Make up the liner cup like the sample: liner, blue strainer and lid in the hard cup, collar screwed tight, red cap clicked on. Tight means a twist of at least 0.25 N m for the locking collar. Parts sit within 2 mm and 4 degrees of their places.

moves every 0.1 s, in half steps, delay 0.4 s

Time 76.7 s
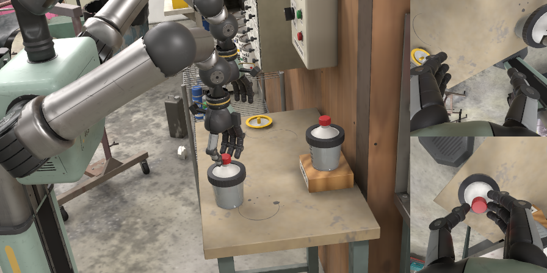C529 R495682552500600500557500582030t500475645i523524647m500523647r477522647e476582485 L502669599500600500442500418113t500566645i523435647m500435647r477436647e457576655

R498490498r500498500
Ri500498500
hold
hold
hold
hold
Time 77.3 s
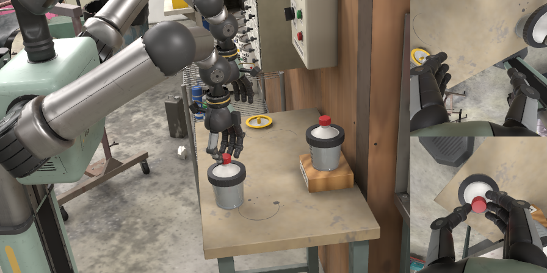C529 R495681552500600500557500582026t500478644i523521646m500522647r477519646e476582484 L502669599500600500442500418113t500566645i523435647m500435647r477436647e457576655

R496496500
hold
hold
hold
R498502498
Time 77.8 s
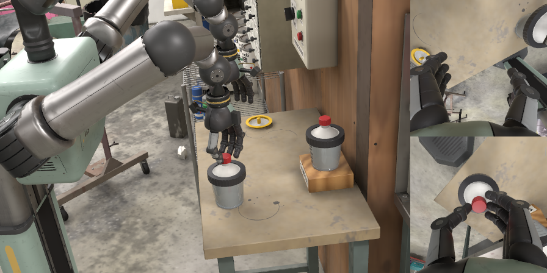C529 R495681552500600500557500582026t500478644i523520646m500522647r477519646e476582484 L502669599500600500442500418113t500566645i523435647m500435647r477436647e457576655

R498506498
R496506500
hold
R498500498
R498500498
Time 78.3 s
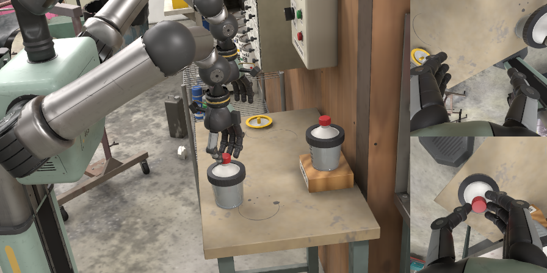C529 R495681552500600500557500582026t500478644i523520646m500522647r477519646e476582485 L502669599500600500442500418113t500566645i523435647m500435647r477436647e457576655

Rt500502500m500497500
Rt500501500m500499500
Rt500499500m500501500
Ri500501500r500501500
Rt500499500i500502500m500501500r500502500
Rt500499500m500501500
Rt500497500i500504500m500503500r500504500
Rt500492500i500507500m500507500r500508500
Rt500490500i500507501r500509501
Rt500494500
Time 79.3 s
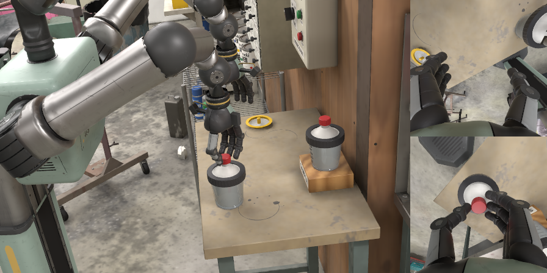C529 R495682552500600500557500582029t500477645i523522646m500523647r477520646e476582485 L502669599500600500442500418113t500566645i523435647m500435647r477436647e457576655

Ri500503500
Rr500502500
R498496498i500501500
R498480498
R498462496e486476499
